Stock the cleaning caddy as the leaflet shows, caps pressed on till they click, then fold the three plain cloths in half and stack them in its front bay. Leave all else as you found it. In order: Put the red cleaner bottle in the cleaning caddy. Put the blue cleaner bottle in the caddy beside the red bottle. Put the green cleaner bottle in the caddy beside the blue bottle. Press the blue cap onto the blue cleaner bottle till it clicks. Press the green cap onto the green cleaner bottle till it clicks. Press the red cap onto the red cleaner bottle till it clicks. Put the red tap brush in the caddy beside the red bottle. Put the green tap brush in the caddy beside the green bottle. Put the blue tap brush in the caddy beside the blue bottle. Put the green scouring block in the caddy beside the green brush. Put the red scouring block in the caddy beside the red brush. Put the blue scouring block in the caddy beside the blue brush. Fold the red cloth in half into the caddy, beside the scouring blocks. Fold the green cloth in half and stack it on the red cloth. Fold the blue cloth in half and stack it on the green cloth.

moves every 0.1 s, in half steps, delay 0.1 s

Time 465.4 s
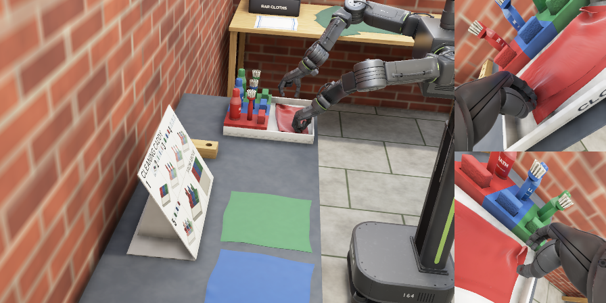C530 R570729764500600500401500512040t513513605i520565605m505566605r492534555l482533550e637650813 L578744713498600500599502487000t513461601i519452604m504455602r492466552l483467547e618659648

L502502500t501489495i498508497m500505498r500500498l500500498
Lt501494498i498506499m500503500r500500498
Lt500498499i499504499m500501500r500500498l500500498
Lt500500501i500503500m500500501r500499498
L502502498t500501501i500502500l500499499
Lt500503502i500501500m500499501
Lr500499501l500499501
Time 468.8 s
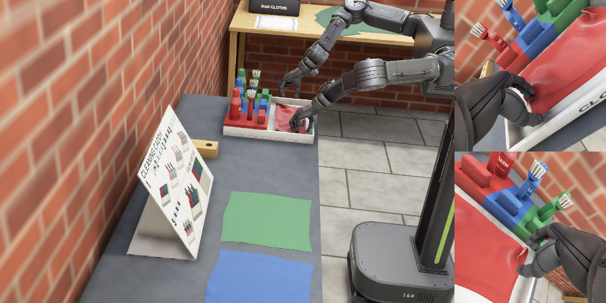C530 R570729764500600500401500512040t513513605i520565605m505566605r492534555l482533550e637650813 L578743713498600500599502487040t513487605i520435605m506435605r492467555l482467550e618658647

L498472500500500498500
L492466500499498496500
L481458502
L471456504
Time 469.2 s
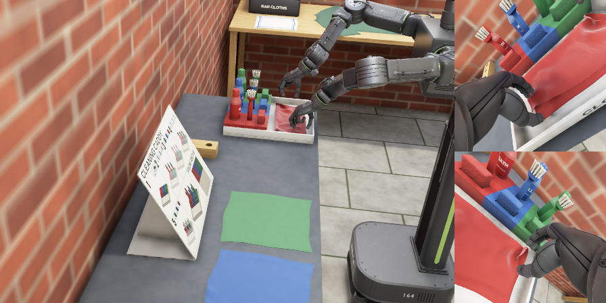C530 R570729764500600501401500512040t513513605i520565605m505566605r492534555l482533550e637650813 L577738713499600500599501488040t513487605i520435605m506435605r492467555l482467550e618656647

L460456506500500500500e497474514
L452460506e496478518
L449464508e496480520
L452472506e496488520
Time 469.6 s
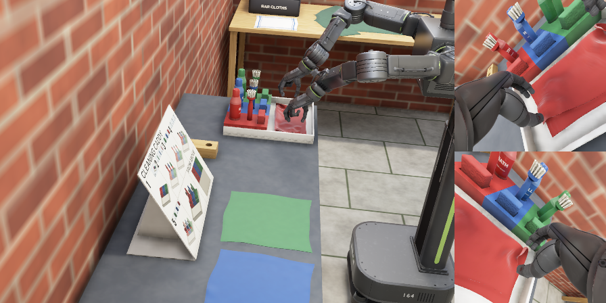C530 R570729764500600500401500512040t513513605i520565605m505566605r492534555l482533550e637650813 L571732714500600500599500488040t513487605i520435605m506435605r492467555l482467550e618652648

L460476506
L473484502
L485490501
hold
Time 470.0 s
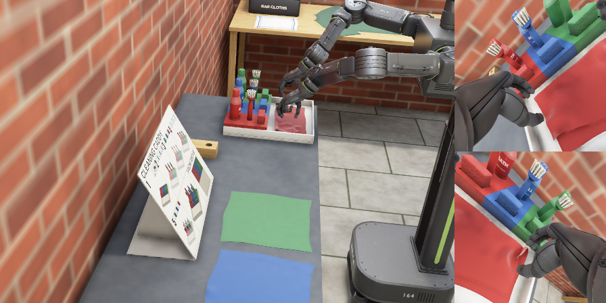C530 R570729764500600500401500512040t513513605i520565605m505566605r492534555l482533550e637650813 L564729715500600500599500488040t513487605i520435605m506435605r492467555l482467550e617650650

hold
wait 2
B500501500
L502498500 B500506500
B500512500
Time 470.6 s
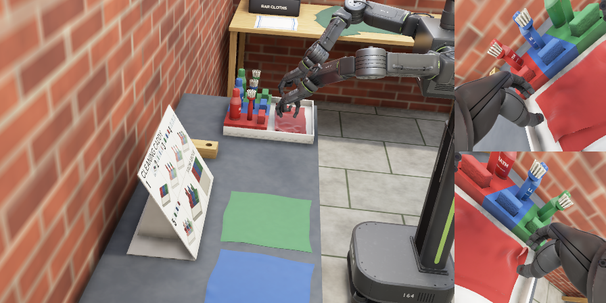C530 R570729764500600500401500512040t513513605i520565605m505566605r492534555l482533550e637650813 L564729715500600500599500488040t513487605i520435605m506435605r492467555l482467550e617650650

B500519500
B500526500
B500533500
B499538500
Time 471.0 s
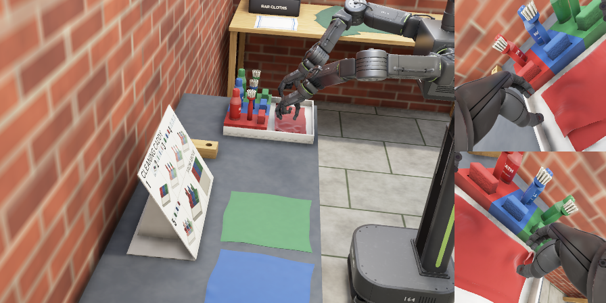C530 R569729757500600500401500512040t513513605i520565605m505566605r492534555l482533550e636650806 L563728708499600500599500488040t513487605i520435605m506435605r492467555l482467550e616650643

B499544500
B500549500
B500554499
B499558500
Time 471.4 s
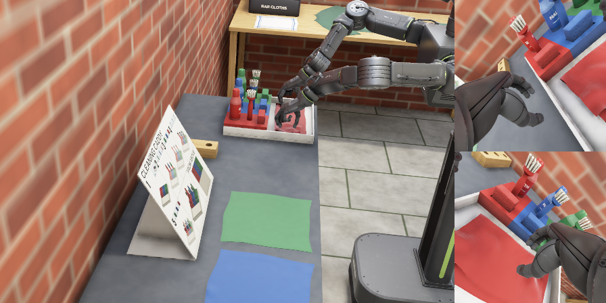C530 R567729739500600500401500512040t513513605i520565605m505566605r492534555l482533550e634650788 L561728690499600500599501488040t513487605i520435605m506435605r492467555l482467550e614650625

B499562500
R503498497500500500500 B500566500
B500569499
B499570500
